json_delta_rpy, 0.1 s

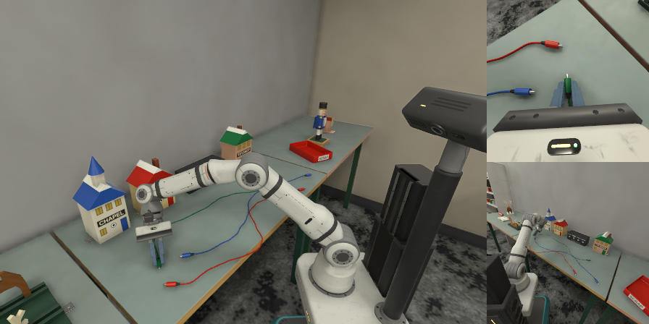R 670 24 15, -19 56 -81, 94 33 0, 13. Base. Camera 421 657 673, -4 -90 -42, -100 3 2

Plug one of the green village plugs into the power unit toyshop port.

{"arm": {"position": {"x": -2.2, "y": -4.6, "z": 7.0}, "rotation": {"roll": 0.0, "pitch": 0.1, "yaw": -1.0}, "grip": 0.00}}
